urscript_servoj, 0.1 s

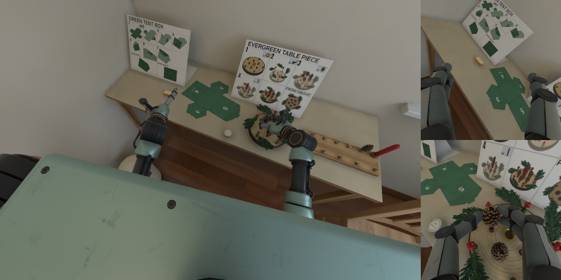R joints 2 0 98 31 -52 52, 598 -144 116, 72 41 -56, 49 -87 0, 24, tips 0 -22 145, 12 18 146, -12 22 147. L joints -18 5 126 -26 -47 153, 514 331 211, 86 34 -38, 49 -73 47, 126, tips 0 75 145, 12 -74 147, -12 -74 147. Torso joints 793. Base. Camera 114 16 735, 45 11 -89, 24 -97 0
servoj([0.0363, 0.0052, 1.7062, 0.5462, -0.9046, 0.9067]) # right
rq_move(206) # right
set_thumb([0.000, -0.022, 0.145]) # right
set_index([0.012, 0.018, 0.146]) # right
set_middle([-0.012, 0.022, 0.147]) # right
servoj([-0.3065, 0.0878, 2.2011, -0.4613, -0.8226, 2.6704]) # left
rq_move(0) # left
set_thumb([0.000, 0.075, 0.145]) # left
set_index([0.012, -0.074, 0.147]) # left
set_middle([-0.012, -0.074, 0.147]) # left
set_torso([0.793])
set_base([0.000, 0.000, 0.0000])

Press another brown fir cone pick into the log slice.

servoj([0.0339, 0.0028, 1.6578, 0.5649, -0.8620, 0.8732]) # right
rq_move(236) # right
set_thumb([0.000, -0.004, 0.138]) # right
set_index([0.012, 0.005, 0.142]) # right
set_middle([-0.012, 0.005, 0.142]) # right
set_base([0.000, 0.000, 0.0001])
